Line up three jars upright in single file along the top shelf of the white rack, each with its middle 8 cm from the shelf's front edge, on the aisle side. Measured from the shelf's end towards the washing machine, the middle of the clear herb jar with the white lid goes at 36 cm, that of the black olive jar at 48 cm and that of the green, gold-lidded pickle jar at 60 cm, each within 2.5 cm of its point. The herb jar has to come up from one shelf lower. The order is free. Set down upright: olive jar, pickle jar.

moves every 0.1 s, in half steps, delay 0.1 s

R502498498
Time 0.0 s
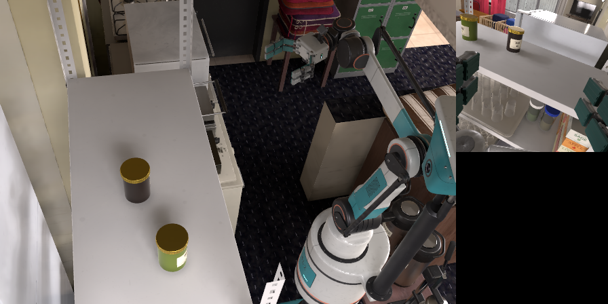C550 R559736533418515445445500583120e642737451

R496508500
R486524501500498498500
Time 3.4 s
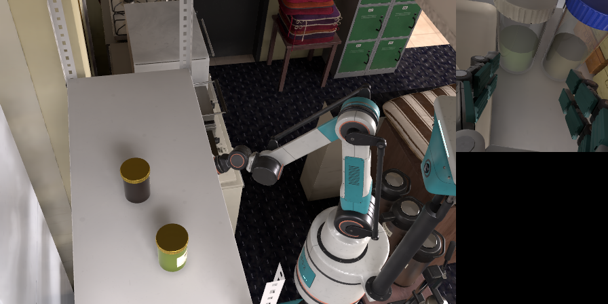C550 R484852509416554499498500600084e612738482

hold
hold
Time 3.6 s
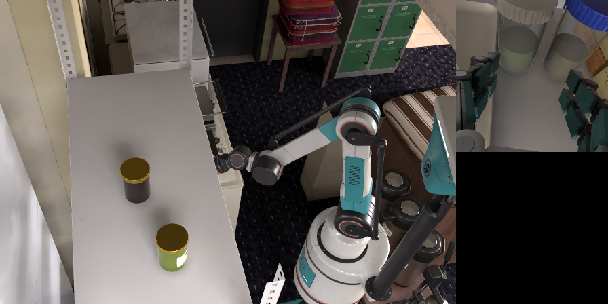C550 R484852509416554499498500600084e612738482

hold
R494508492
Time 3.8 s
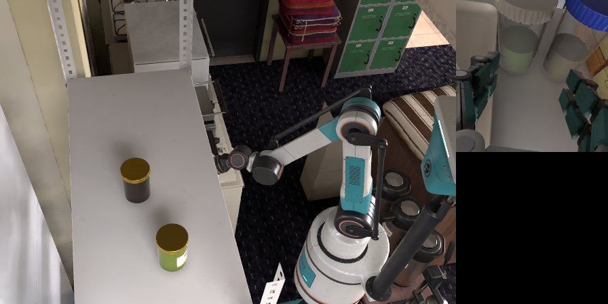C550 R484852509416554499498500600084e612738482

R483518483
R465530474500500498500
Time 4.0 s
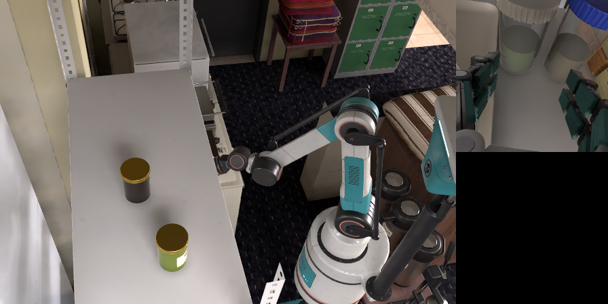C550 R482854508416554499499500600084e609739482

R455538470
R451536474
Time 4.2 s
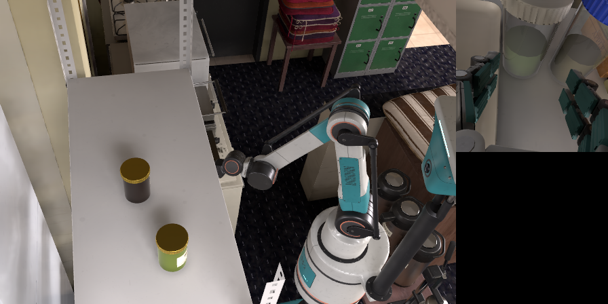C550 R477859504416555499499500600084e602741483

R453526484
R460514492
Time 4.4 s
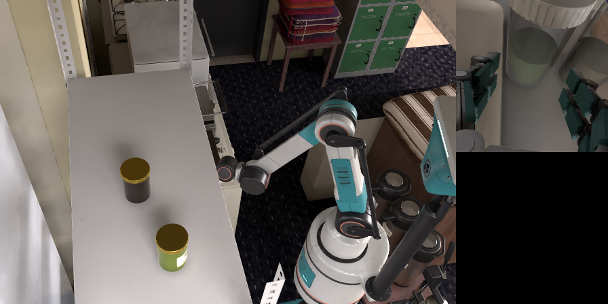C550 R471862502416555499499500600084e595744484

R470504497
R474498495
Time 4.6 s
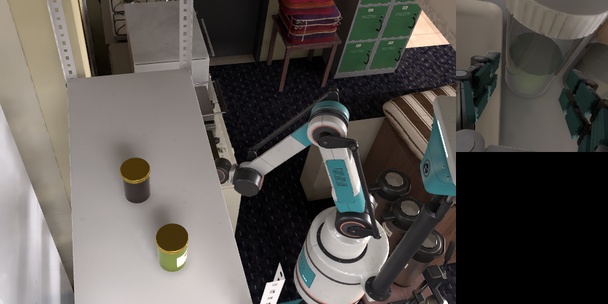C550 R468863502416555499499500600084e593745484

R472498491
R470498491
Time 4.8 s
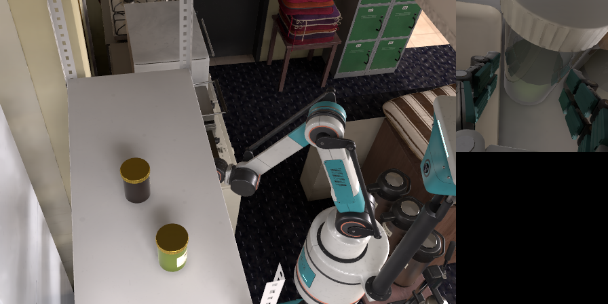C550 R464863501416555499499500600084e590746484

R472496493
R474496495
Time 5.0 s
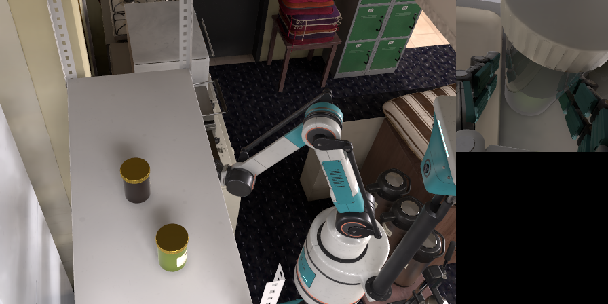C550 R461863501417555499499500600084e589747484

R478496495
R488496495
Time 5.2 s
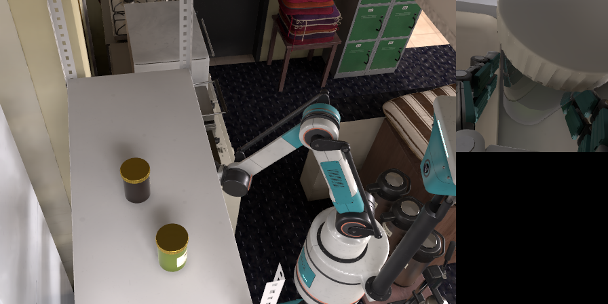C550 R457863500417555499499500600084e587748484

hold
hold
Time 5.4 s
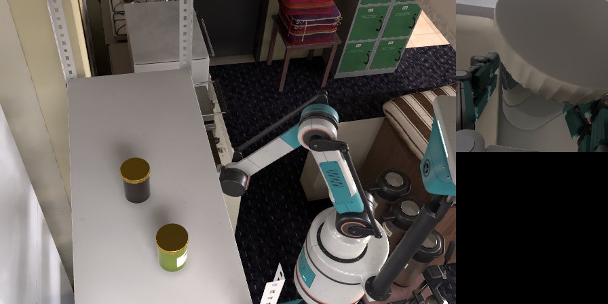C550 R456863500417555499499500600084e587748483

R504498498500500502460
R504498498500500500460
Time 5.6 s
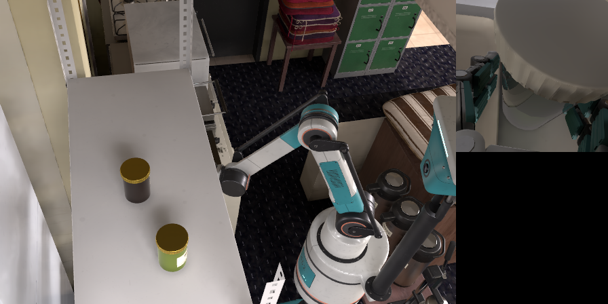C550 R457863500416555499499500600082e587748484

R502498498498500500460
R504498494498500500460
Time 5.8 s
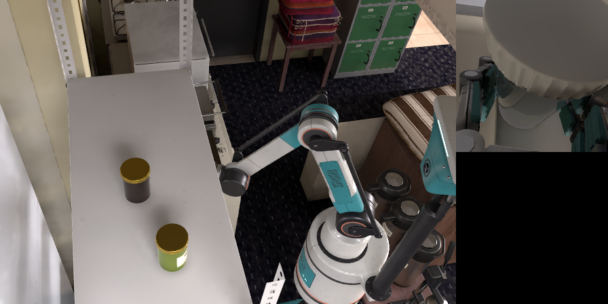C550 R457863500416555499499500600071e587748484

R504498494500500500490
R504498494500500500490
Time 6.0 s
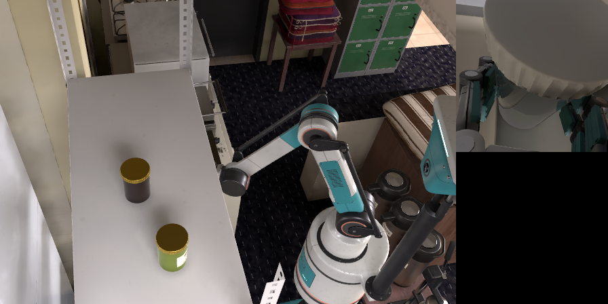C550 R457863500416555499499500600071e587748484

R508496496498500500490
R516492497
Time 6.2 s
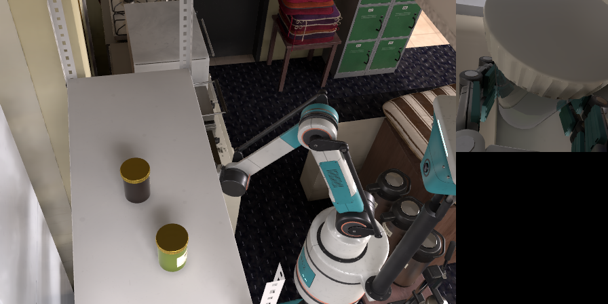C550 R457863500416555499499500600071e587748484

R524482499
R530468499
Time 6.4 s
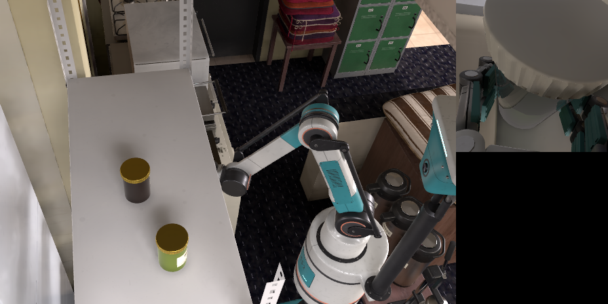C550 R458862501416555499499500600071e589747483

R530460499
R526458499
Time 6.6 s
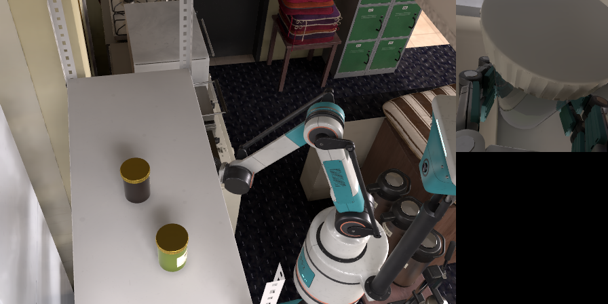C550 R461859501416555499499500600073e591746483

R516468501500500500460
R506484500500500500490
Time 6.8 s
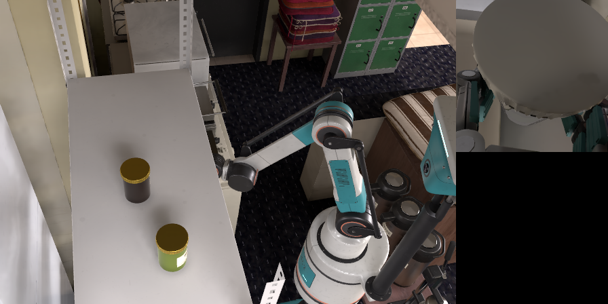C550 R463855501417555499499500600073e597743482

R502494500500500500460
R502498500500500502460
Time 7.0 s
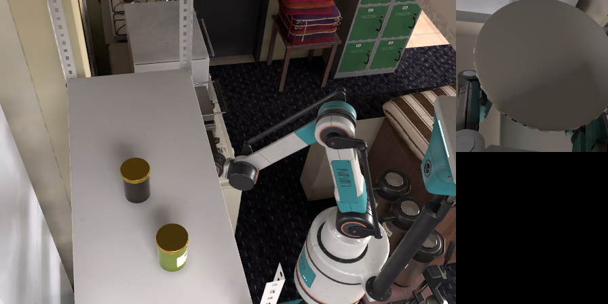C550 R463854501417555499499500600073e597743482

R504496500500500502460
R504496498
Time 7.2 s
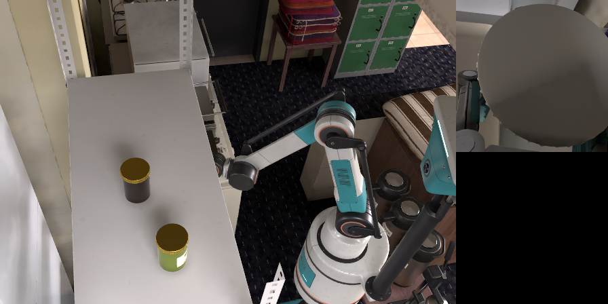C550 R463854501416555499499500600073e597743482

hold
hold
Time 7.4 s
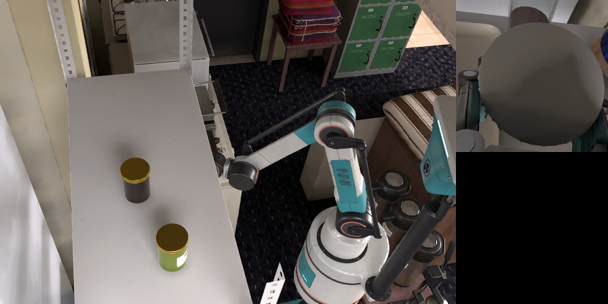C550 R463855502416554499499500600070e597743482

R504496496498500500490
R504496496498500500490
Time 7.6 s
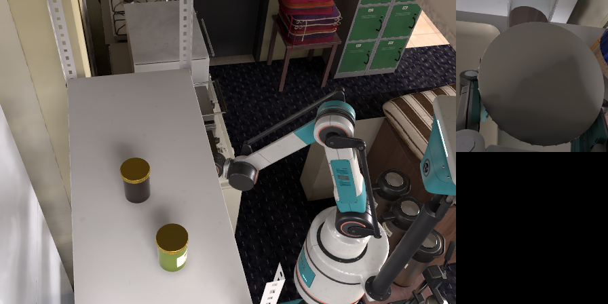C550 R463855502416554499499500600069e597743482

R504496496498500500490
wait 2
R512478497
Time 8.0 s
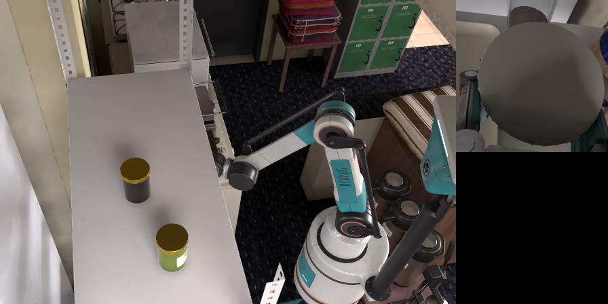C550 R463855502416554499499500600069e597743482

R524460499
R550448506
